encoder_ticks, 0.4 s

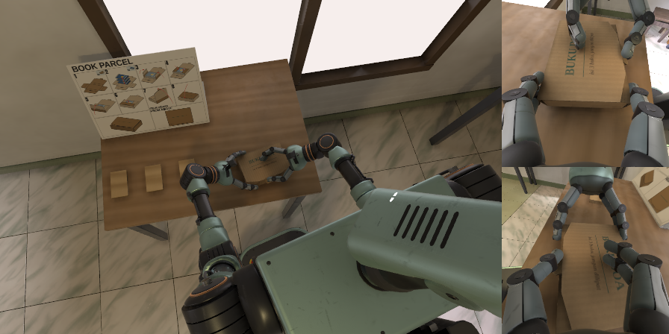R joints -3 0 77 64 -71 -21, 419 -38 56, 19 85 -49, 98 -11 18, 60, tips 0 -42 146, 12 35 146, -12 34 146. L joints 11 -2 60 52 -79 -16, 446 30 32, -2 -80 -60, -100 3 -1, 122, tips 0 71 146, 12 -67 148, -12 -69 147. Torso joints 801. Base. Camera 116 178 1151, 29 -14 -95, -40 -92 2
2009,2049,2924,2777,1236,1812,60,0,-42,146,12,35,146,-12,34,146,2174,2021,2734,2640,1148,1865,122,0,71,146,12,-67,148,-12,-69,147,801,0,0,2048

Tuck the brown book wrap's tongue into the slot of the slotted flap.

2019,2069,2909,2793,1230,1815,64,0,-41,146,12,40,146,-12,40,146,2174,2022,2733,2640,1149,1860,107,0,63,148,12,-55,151,-12,-62,149,801,0,0,2048
